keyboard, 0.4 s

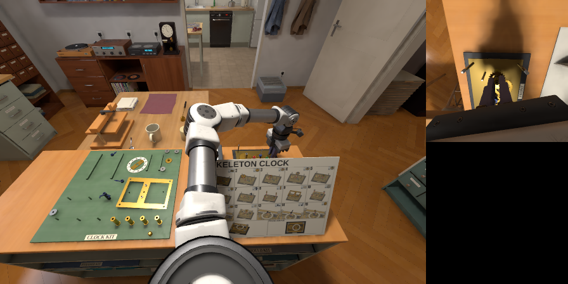R 283 595 507, 0 100 0, 27 0 -96, 10. Base. Camera 662, 0 71 70, 100 0 0

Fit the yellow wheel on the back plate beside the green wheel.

> f3 z11
